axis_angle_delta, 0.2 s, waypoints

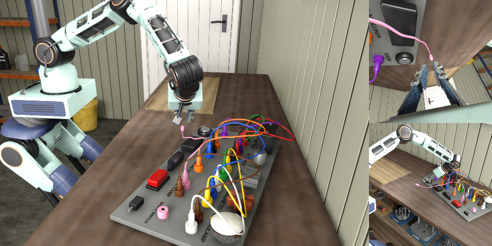R 518 -141 80, -8 70 -71, -99 -12 0, 19. Base. Camera 600 -1015 446, -8 91 -40, 100 9 0

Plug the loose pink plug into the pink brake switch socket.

position: -0.1 0.9 -1.8; rotation: 0.70 0.07 -0.71 2.8
base: 0.1 -0.1 0.0
